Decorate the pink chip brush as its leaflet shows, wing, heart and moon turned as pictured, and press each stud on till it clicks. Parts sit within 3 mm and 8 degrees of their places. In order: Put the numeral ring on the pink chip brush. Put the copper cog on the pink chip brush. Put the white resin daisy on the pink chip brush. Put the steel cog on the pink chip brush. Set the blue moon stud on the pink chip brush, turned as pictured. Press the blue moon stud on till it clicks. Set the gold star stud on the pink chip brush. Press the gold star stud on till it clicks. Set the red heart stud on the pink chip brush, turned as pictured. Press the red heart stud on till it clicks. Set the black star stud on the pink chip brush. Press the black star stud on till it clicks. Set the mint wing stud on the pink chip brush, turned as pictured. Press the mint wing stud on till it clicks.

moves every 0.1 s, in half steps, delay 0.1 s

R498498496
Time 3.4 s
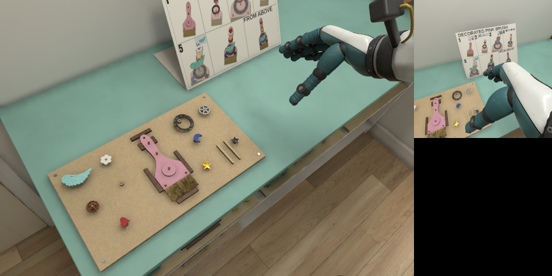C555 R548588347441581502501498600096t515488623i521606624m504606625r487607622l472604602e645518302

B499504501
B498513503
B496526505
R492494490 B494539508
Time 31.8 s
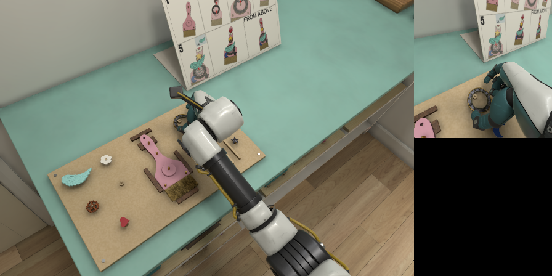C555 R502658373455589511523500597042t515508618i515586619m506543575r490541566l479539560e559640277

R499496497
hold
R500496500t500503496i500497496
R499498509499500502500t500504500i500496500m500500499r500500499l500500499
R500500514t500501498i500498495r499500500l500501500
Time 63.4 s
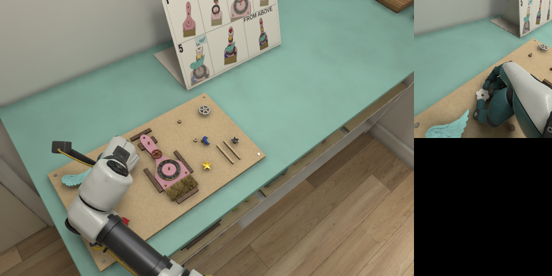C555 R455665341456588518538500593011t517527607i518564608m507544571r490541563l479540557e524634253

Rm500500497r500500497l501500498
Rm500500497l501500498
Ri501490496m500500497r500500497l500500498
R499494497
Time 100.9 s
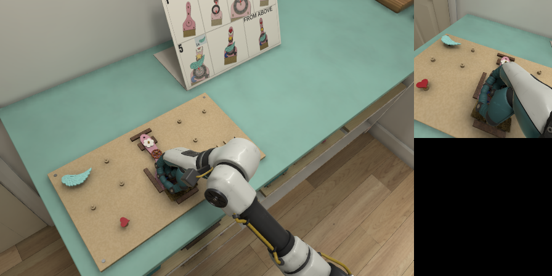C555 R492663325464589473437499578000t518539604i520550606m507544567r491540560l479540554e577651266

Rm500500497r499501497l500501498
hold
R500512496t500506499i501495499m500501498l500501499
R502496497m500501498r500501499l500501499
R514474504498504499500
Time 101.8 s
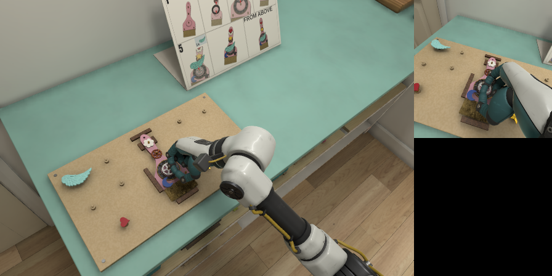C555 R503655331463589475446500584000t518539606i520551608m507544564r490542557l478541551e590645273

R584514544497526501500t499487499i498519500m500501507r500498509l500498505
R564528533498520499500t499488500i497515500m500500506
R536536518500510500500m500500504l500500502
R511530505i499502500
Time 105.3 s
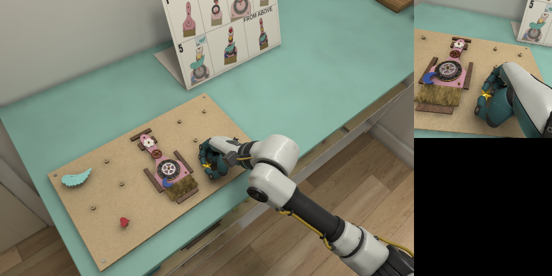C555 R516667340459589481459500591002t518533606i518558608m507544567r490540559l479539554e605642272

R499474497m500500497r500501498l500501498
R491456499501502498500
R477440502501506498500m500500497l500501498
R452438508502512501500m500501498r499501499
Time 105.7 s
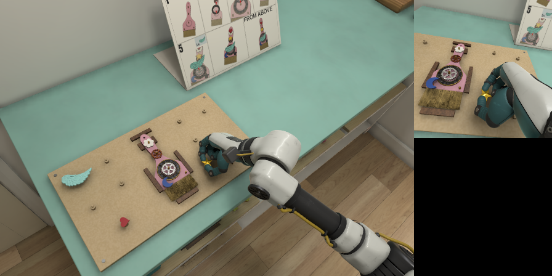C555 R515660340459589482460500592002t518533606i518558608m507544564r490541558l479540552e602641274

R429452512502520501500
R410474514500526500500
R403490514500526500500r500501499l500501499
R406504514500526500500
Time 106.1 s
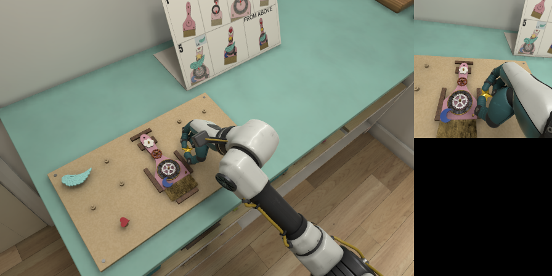C555 R498654344456589489475500597003t518533606i518558608m507545563r490542557l478541551e574648271

R416514513501526498500
R435522509501520498500
R462528504503512499500
R486526500
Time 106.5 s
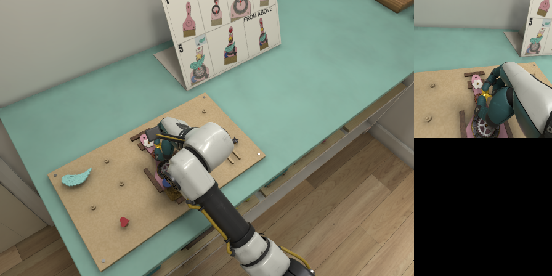C555 R484658347455589495488500599003t518533606i518558608m507545563r490542556l478542551e555647265

hold
hold
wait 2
R499498497
R500502500
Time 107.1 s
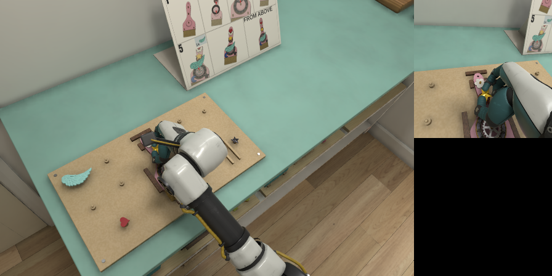C555 R484660347455589496489499599003t518533606i518558608m507545563r490542556l478542551e555648264

R500506500
R501506498
R501506498
R499506497
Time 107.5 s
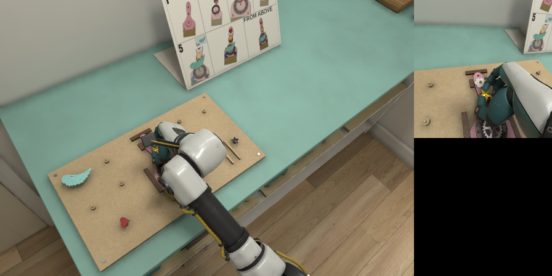C555 R484662347455589496489499599003t518533606i518558608m507545563r490542556l478542551e555648264

R499504497
hold
hold
Rt500504498i501495497r500501500
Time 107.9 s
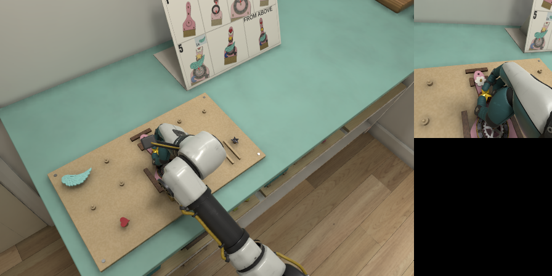C555 R484663347455589496489499599003t518533606i518558608m507545563r490542556l478542551e555648264

Rt500501499i500498499
Rt500499500i500501500r500499500
Rt500496500i500503500r500499500
Rt500494500i500505499
Rt499492500i499509499m500499505r500499504l500499503
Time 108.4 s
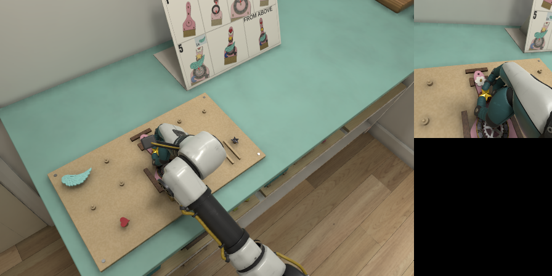C555 R484663347455589496489499599007t518531606i518560608m507545563r490542556l478542551e555648264

Rt499496500i499507500m500499506
Rt499499500m500500506r500499507l501498506
Rm499500506l501499503
Rt500501500m499499505r500500504l500500502
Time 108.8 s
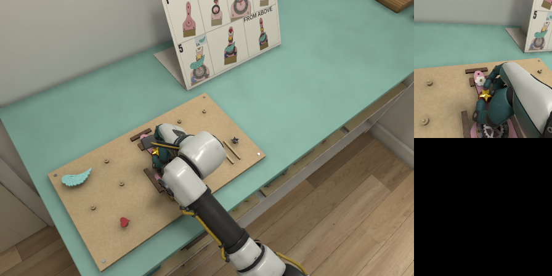C555 R484664347455589496489499599015t517526606i517567608m507544568r490541561l478540554e555648264

Ri500499500r500500502l500500502
Rm500500502r500500502
hold
Rr500500501l500500502
R501490498
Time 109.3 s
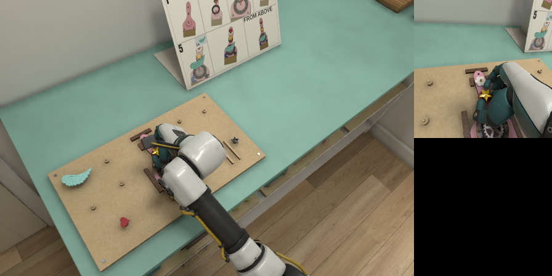C555 R484663347455589496489499599014t517526606i517567608m506544574r490540565l478539558e555648264

R502478497
R504474498t500501500i500499500
R508480498t500504499i500496499m500500498r500500498l501500499
R508490498t500501500i500499500m500500501r499500500l501500500
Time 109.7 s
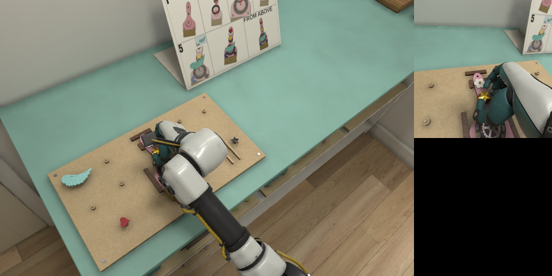C555 R485660347455589496489499599013t517527606i517567608m506544574r490540566l478540559e555648264

Rt500503499i500497499m500500499r500500499l501500499
Rt500499500i500499500m500500501r500500501l500500501
Rt501502499i501497499m500500498r500500499l500500499
Rt500503501i500496501m500500501r500500501l500500501
Ri500496501
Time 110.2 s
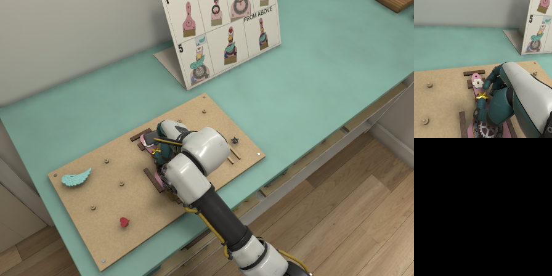C555 R485660347455589496489499599008t518530606i518563607m506543572r490540565l479540559e556648265

Rt500503501i500496501
Rt500503500i501495500
Rt500503500i501494500
Rt501500500i501494500
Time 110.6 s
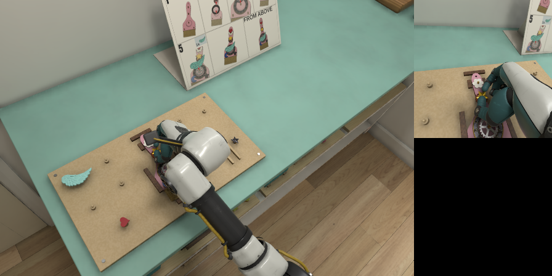C555 R485660347455589496489499599001t517534607i519557608m506543574r490540566l479539560e556648265

Rt500497500i500495500
Rt500500499i500498499
Rt500504498i500497497m500500498r500500498l500500498
Rt500505500i500498499m500500501r500499500l500499500
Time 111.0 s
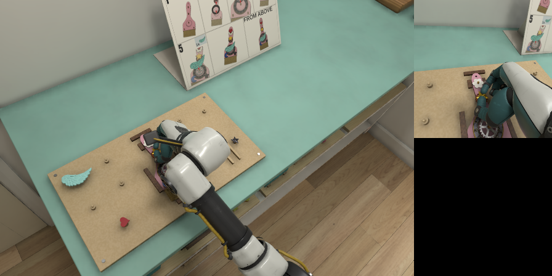C555 R485660347455589496489499599000t518534606i519553607m506543574r490540566l479539559e556648265

Rt500504500m500500501r500500501
Rt500503501i500499501r500500501
R499502497t500504500
R499506497t500504500
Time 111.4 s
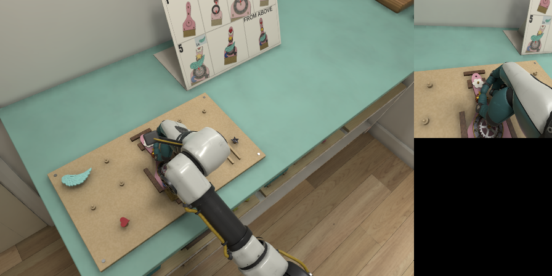C555 R485660347455589496489499599000t518539606i519552608m506543574r490540566l478538560e556648265

R502510497t500504500
R502510497t500501499i500497499m500500499
R501514498t500503498i501495497m500500497r500500497l501501498
R499516497t500503498
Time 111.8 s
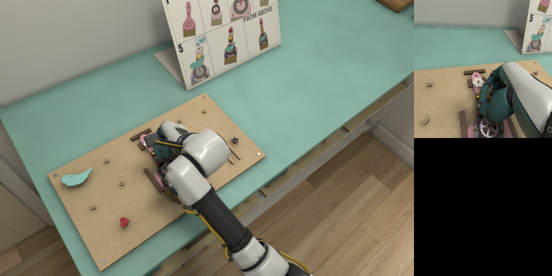C555 R485661347455589496489499599000t518540606i519552608m506543574r490540566l478539560e556648264

R499520497m500500497r500500497l501501497
R500522496m500500497r500500497l501500497
Rm500500497r500500497
Rm500500497r500500497l500500498
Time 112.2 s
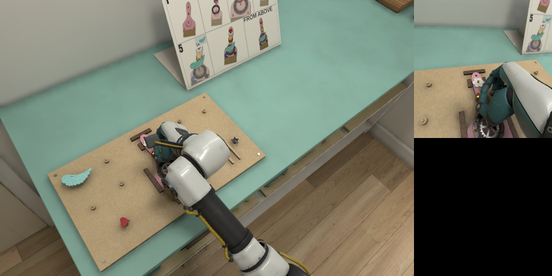C555 R485662347454589497489498599000t518539605i519551607m506543570r490540562l479539556e556648264

Rm500500497r500500497l500500498
hold
Rm500500497r500501497l500501498
R500512496t500506498i501494497m500500497l500501498
R500496496t500507498i501493497
R496478483497496498500m500501498r499501499l500501499
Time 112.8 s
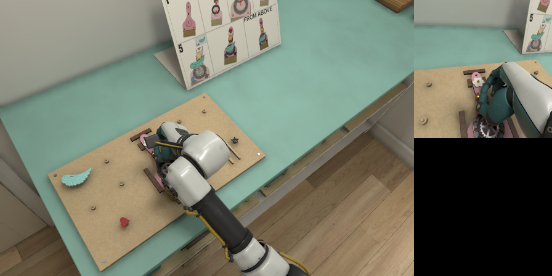C555 R485662347455589496489499599000t518540605i519551606m507544564r490541557l479540552e556648264

R489458462498488499500t500507497l500501499
R480448438500478500500t500505497i501496497m500501500l500501500
R476460418500472500500t500497500i499506500m500500502r500500502l501499503
R473478407498468499500t499488502i498516501m500499506r500499506l500499503
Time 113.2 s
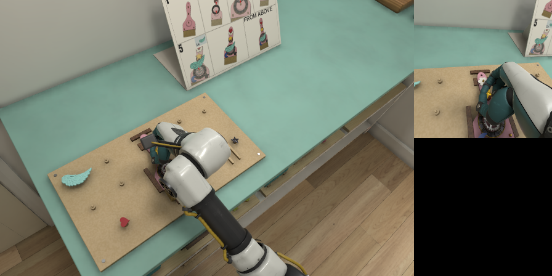C555 R483656341456589492482500598000t518540606i519550607m507544563r490541557l478541551e555649263

R472490406498466499500t499486500i497519501m500499510l501498506
R470496405498466499500t499487502
R470500405498466499500t500492501i499507500m500500505r500500502l500499504
R473504407498466499500t500496500r500500502l500500502
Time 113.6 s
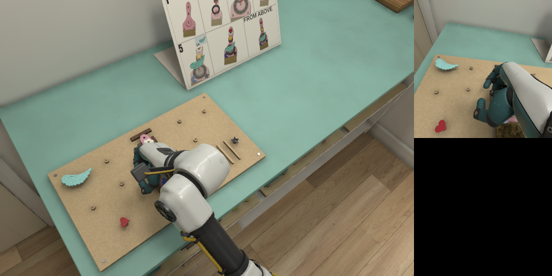C555 R477653319460590481458501591016t517526607i517569608m507543573r490540563l479539557e550652252

R473506412497468501500r500500502l500500502
R480514431497474501500r500500502
R487520454500482500500r500500502
R493518477
